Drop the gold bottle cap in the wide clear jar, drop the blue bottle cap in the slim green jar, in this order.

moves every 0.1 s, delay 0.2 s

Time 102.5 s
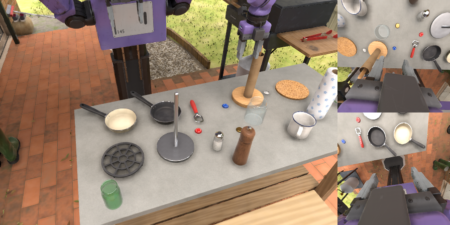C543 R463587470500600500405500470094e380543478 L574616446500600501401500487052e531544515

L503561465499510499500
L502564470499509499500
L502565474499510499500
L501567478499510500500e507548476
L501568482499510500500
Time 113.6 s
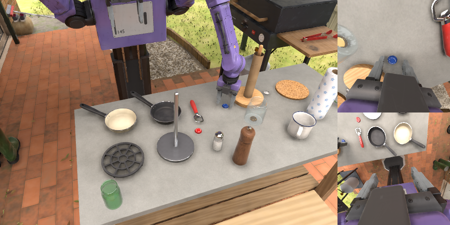C543 R463587470500600500405500470094e380543478 L567682465500600500411500546052e539559506

L500500500
hold
L501500500500500500490
L501502500
L502504499
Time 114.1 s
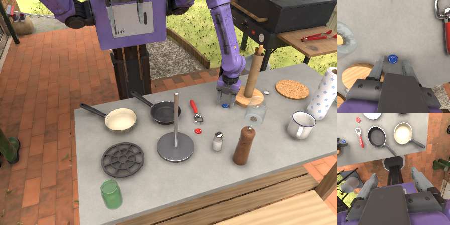C543 R463587470500600500405500470094e380543478 L568682466500600500411500545047e539559505

L503506499
L502507499
L501506500
L500506500
L500506500
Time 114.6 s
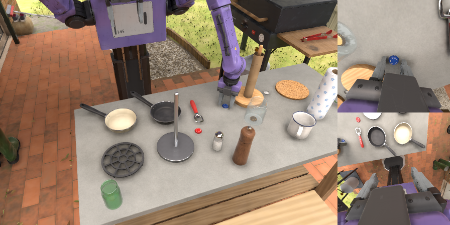C543 R463587470500600500405500470094e380543478 L568684466500600500411500545042e540561505

L500506500
L500506500
L500500500
hold
hold
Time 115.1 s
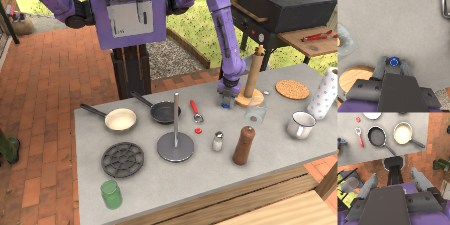C543 R462587471500600500405500470094e380543478 L568685466500600500411500545042e541562504

hold
hold
hold
hold
L500501500500500500486
hold
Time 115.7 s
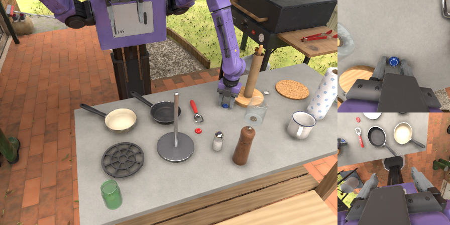C543 R463587470500600500405500470094e380543478 L568685466500600500411500545042e541561504

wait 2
L500499500
L500492500500500500496
L500481500
L500466500
L498456503
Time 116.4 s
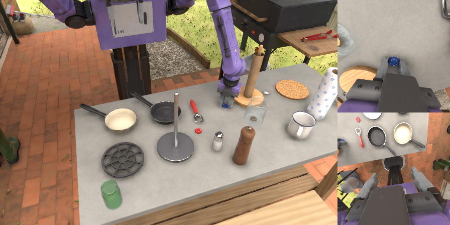C543 R463587470500600500405500470094e380543478 L569685465500600500411500545031e540560505

L492455514
L484459528
L477467541
L473473547
L474481547
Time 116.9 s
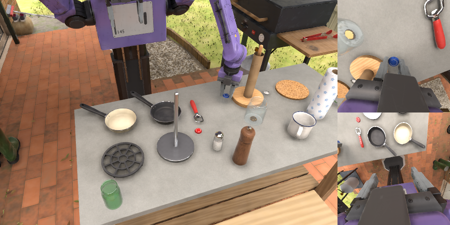C543 R463587470500600500405500470094e380543478 L566668470500600499411501545031e535546515

L477488542
L484494529
hold
hold
hold
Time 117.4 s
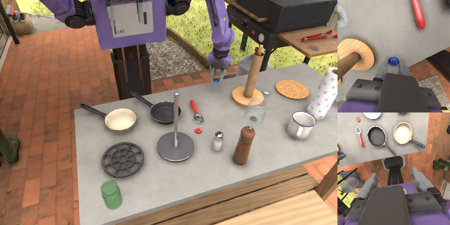C543 R463587470500600500405500470094e380543478 L556662487500600500411500545031e529537525

hold
hold
B500500498
B500500493
B501500484
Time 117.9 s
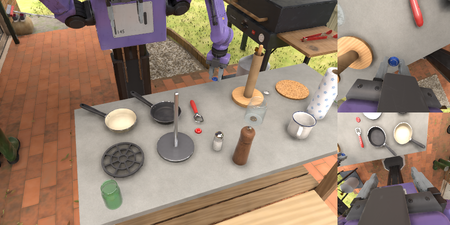C543 R463587470500600500405500470094e380543478 L556662487500600500411500545031e529537525

B501500474
B501500465
L498500499501501500500 B501500457
R498500500 B502500450
B502500442
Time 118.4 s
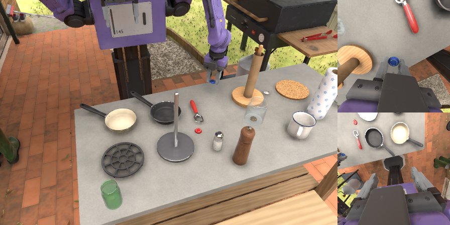C543 R456587469500600500403500477094e373543484 L551662479500600500415500552031e526537517

L500500499500500500500 B502500436
R499500500 B502500429
L499499500 B503500424
B503500419
B503500415
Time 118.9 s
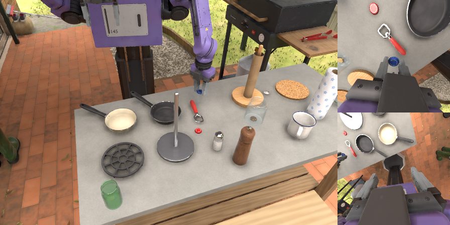C543 R437587469500600500400500498094e358544502 L531662458500600501428499570031e515537500

B503500412
B503500410
B503500409
B503500408
L500500500 B504500409
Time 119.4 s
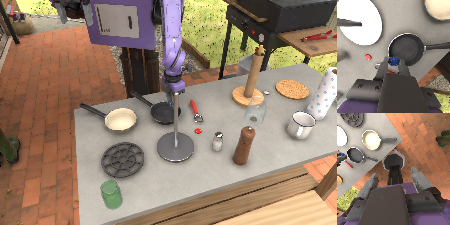C543 R411587475500600500404500528094e346544531 L498662437500600501452500588031e494537482

B504500411
B503500413
B503500416
B503500420
B503500426
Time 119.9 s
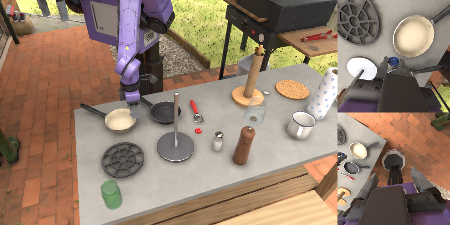C543 R387587489500600500417500555094e342544562 L459662426500600501480499598031e469537470

B502500431
B502500438
B502500445
B502500453
L501500500 B502500461
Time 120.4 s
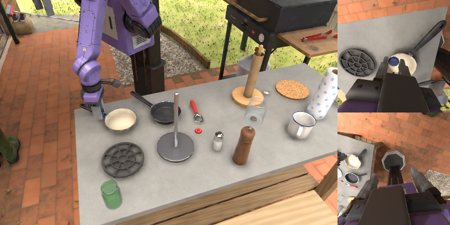C543 R373587505500600500432500574094e346544585 L427662427501600500504500600031e449537467

B501500469
R501500499 B501500478
L502500500 B500500487
hold
hold
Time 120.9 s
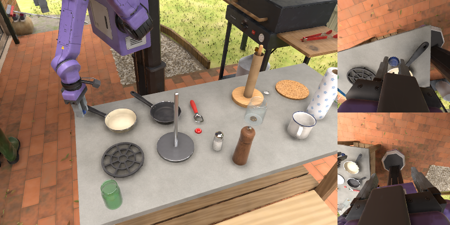C543 R367587513500600500441500581094e349543595 L412662430501600500516500599031e440537467

hold
hold
hold
L506499489500499500500
L513499476500497500500
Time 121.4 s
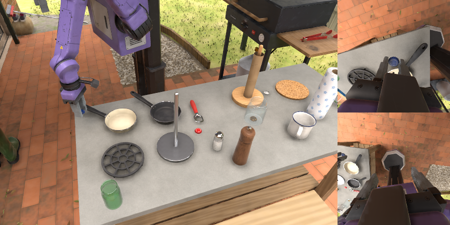C543 R367587513500600500442500581094e349543595 L412662430500600500516500599031e440537467

L521498459500496500500
L526497449500495500500
L529496443500495500500
L531496441499495500500
L531496441499495500500
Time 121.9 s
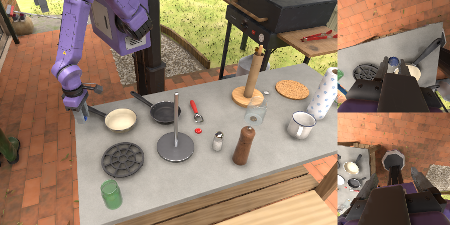C543 R367587513500600500442500581094e349543595 L420661415500600501511499599031e445539458

L531496440499495500500
L531496440499495500500
L531497440499494500500e513519473
L531497440499494500500
L531498441499494499500
